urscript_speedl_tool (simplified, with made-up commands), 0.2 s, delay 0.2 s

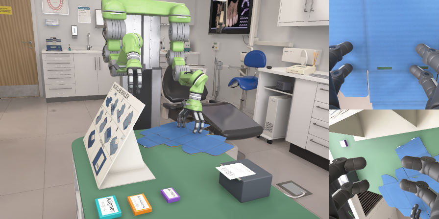R -123 241 1135, 10 83 -55, -15 56 81, 43, tips 18 -30 131, 18 30 131, -18 30 131, -18 -30 131. L 139 451 1270, -15 98 -15, -68 0 73, 89, tips 18 52 147, 18 -53 147, -18 -58 146, -18 49 146. Base. Camera 1216, 1 27 96, 100 -3 0

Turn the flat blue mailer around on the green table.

right: speedl(in_tool([0.000, 0.000, 0.000, 0.00, 0.00, 0.00]), a=5)
right: rq_move(167)
right: set_thumb([0.000, 0.000, 0.000])
right: set_index([0.000, 0.000, 0.000])
right: set_middle([0.000, 0.000, 0.000])
right: set_ring([0.000, 0.000, 0.000])
left: speedl(in_tool([0.009, 0.040, 0.001, -0.15, 0.00, 0.74]), a=5)
left: rq_move(74)
left: set_thumb([0.000, 0.000, 0.000])
left: set_index([0.000, 0.000, 0.000])
left: set_middle([0.000, 0.009, 0.000])
left: set_ring([0.000, 0.008, 0.000])
set_base([0.000, 0.000, 0.00])
